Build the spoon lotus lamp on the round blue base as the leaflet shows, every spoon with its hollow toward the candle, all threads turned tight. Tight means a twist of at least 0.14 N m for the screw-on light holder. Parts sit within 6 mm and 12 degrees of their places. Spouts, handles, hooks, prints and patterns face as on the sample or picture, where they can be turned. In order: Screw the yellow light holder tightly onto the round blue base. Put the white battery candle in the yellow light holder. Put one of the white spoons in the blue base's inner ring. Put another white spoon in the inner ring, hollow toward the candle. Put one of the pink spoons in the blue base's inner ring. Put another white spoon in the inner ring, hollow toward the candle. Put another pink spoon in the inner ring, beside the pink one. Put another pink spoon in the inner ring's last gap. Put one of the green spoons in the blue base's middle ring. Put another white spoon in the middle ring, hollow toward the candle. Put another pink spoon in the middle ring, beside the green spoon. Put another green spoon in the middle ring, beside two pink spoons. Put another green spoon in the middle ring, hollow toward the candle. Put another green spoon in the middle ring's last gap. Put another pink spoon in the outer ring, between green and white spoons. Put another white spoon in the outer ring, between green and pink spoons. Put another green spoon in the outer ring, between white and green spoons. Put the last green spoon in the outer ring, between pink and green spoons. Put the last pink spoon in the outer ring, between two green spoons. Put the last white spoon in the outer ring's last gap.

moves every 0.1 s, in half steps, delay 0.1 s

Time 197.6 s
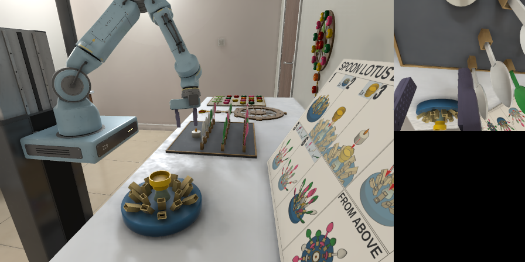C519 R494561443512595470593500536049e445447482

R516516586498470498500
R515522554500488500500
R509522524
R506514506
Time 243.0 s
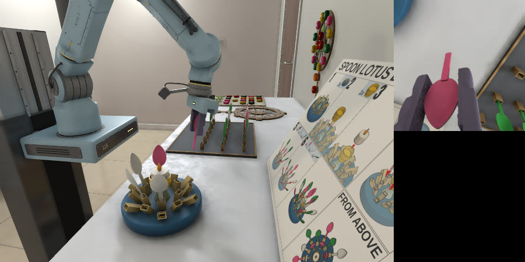C519 R492551390482598490453500589031e443446409

R471502385496470506500
R474504401498482504500
R480506419498490500500
R485508446
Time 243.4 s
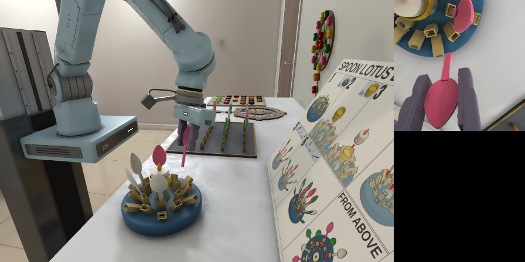C519 R486552367481597485438499578031e439449399

R491508470
R496506488
hold
hold
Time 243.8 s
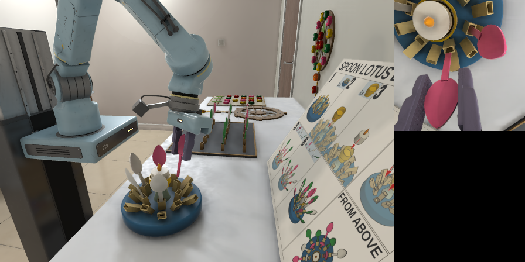C519 R484553361482597484437500578031e437451395

hold
hold
R500504500
R500508500
R498518498
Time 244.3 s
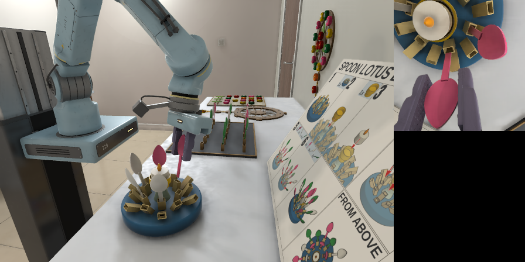C519 R484554361482597484437501578031e438451395

R496524496
R494528496
R494526496
R496520496
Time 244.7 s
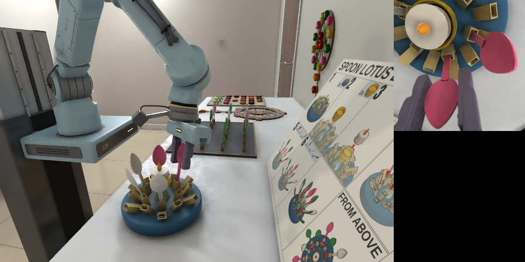C519 R483559360482597484437501578031e439453394

R498512498
hold
hold
hold
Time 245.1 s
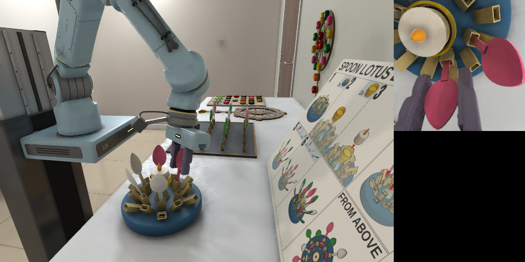C519 R483561360482597484437501578031e440454393

R500500500500500500509
hold
hold
hold
R500492502
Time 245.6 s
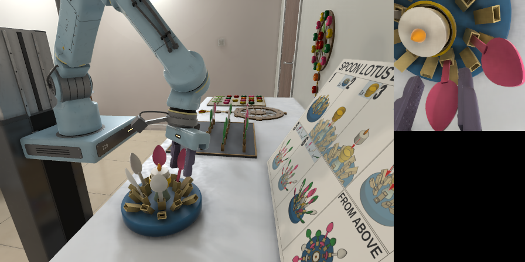C519 R483561360482597484437501578040e440454393

R502478508
R513466524500502500500
R537458545502504500500
R558462567502510500500
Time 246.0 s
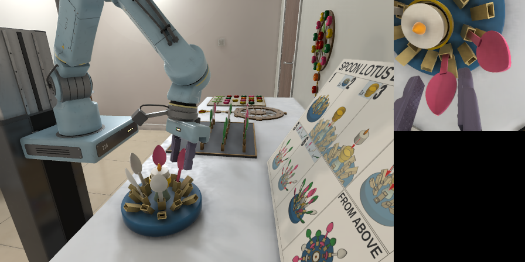C519 R484557362482597484437501578040e439452395

R574470586502522498500
R578482596504532496500e539510537
R577490604504538494500e539514535
R573496606504540492500
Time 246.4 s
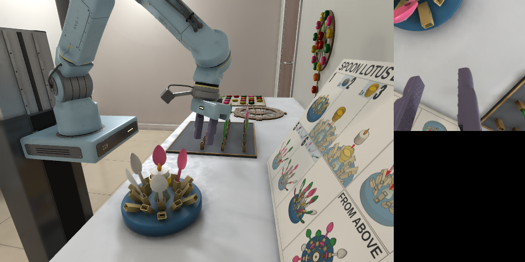C519 R498550380481598489450500586040e445451404

R571498610502540492500
R569500608502540494500
R571498610502540494500
R571498610502540492500
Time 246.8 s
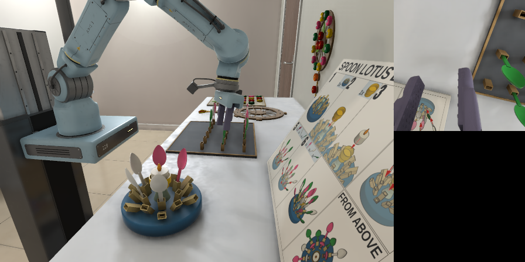C519 R514549403484599496478500597040e454455413

R567496608502540492500
R569496606500540492500
R571496606500536492500
R562500598500526494500
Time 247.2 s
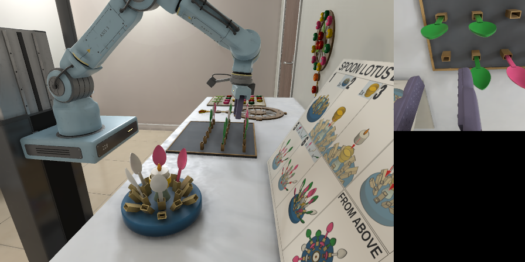C519 R531549429490600501511500599040e465461429

R550504583500514498500
R536510561500506498500
R521516537
R508514516
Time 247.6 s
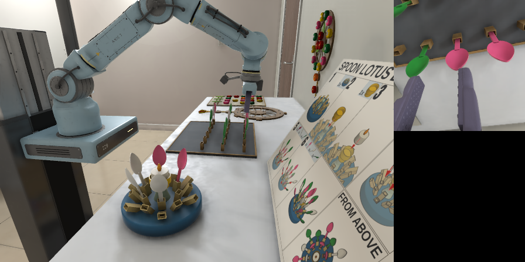C519 R541549445492600502521500598040e470466437

R502506504500500500500
hold
hold
R500510500
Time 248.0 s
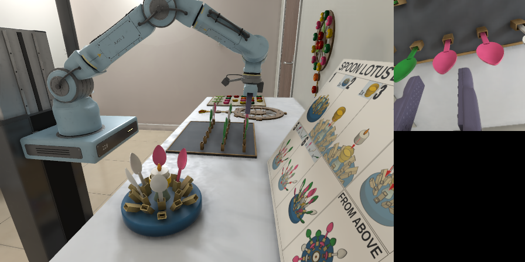C519 R542551447493600502521500598040e471468438

R498526502
R496552502
R496566502500502500500
R496558500
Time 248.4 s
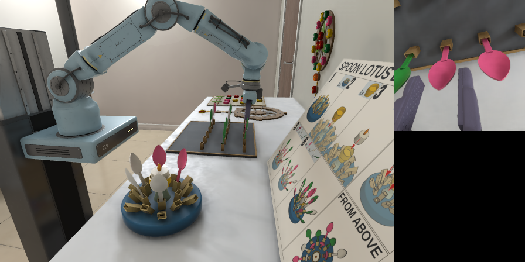C519 R541561447492600502521500598040e474472438

R496534496500500500491
R496514494
R498506494
hold
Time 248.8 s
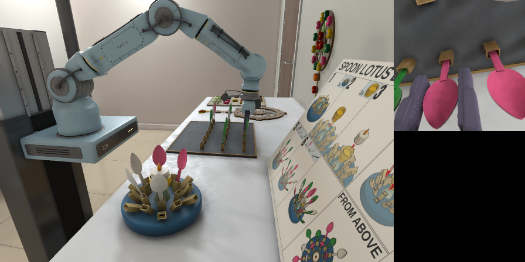C519 R541566446492600502521500598031e475473437

hold
hold
hold
hold
R502484500
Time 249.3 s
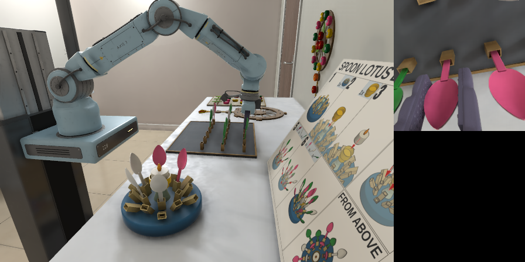C519 R540566446492600502521500598031e475473437

R502462498
R496434490e478464489
R487418478
R473418457500502502500
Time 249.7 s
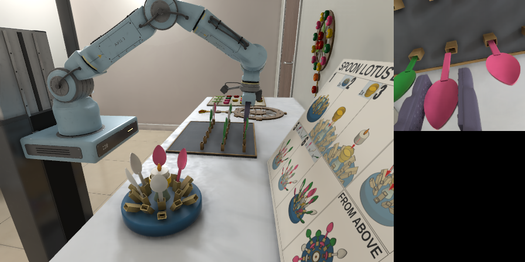C519 R540556445493600502521500598031e472469437

R460432437
R448458411500504504500
R441480394502506506500
R439498382502506508500
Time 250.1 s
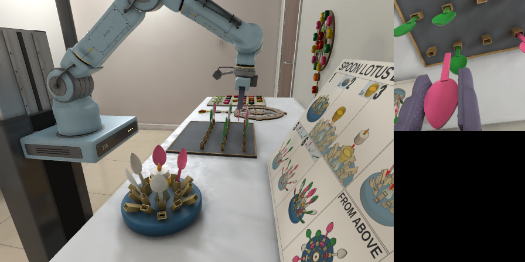C519 R530543429491600502524500597031e463458430

R441508382502506508500
R443516383502506508500
R443518381500506508500
R443520383500506508500
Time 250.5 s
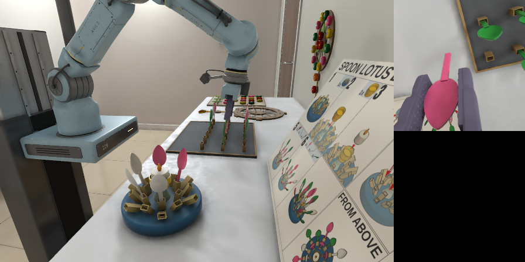C519 R518545404485599504528500596031e456455417

R443518381502506508500
R443516379502506508500e476516433
R443514379502506506500
R445510383502506506500
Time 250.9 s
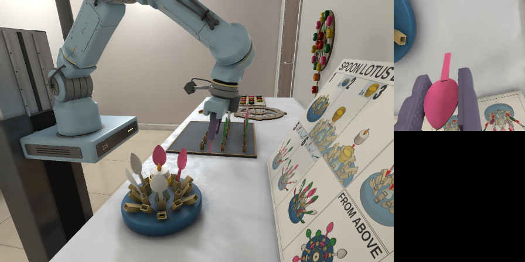C519 R505549378480598506533501595031e452457404

R447508387500506506500
R451510397
R456512415
R469512443500500500500
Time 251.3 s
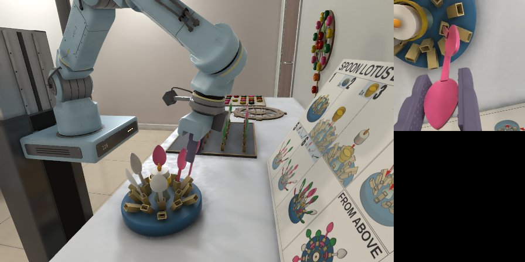C519 R494551354477597507536501593031e447462392

R483512472
R494508490
R498504496
hold
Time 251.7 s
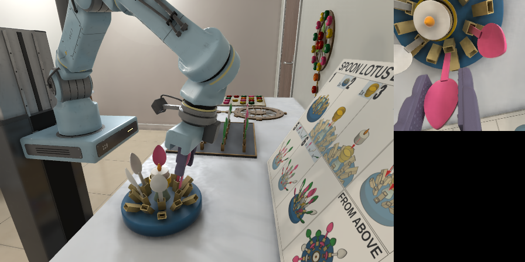C519 R490553348477597507536501593031e445464388

hold
hold
R500502504
R498506504
R496516504
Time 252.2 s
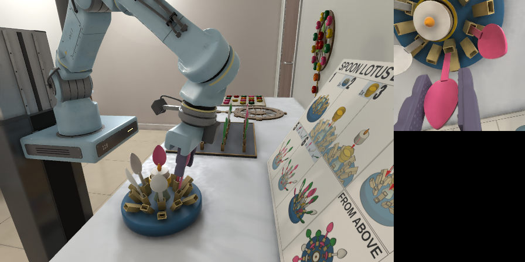C519 R490554349477597507536502593031e445464388

R494524504
R494528504
R494526502
R496520500
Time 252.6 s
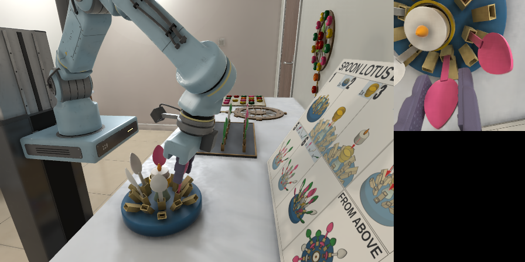C519 R489559349477597507536501593031e446466387

R496512500
hold
hold
hold
R500500500500500500509
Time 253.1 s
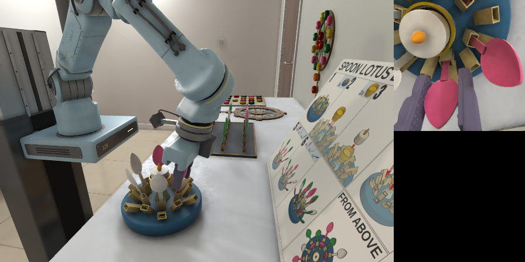C519 R488561349477597507536501593031e446466386

hold
hold
hold
R504490502
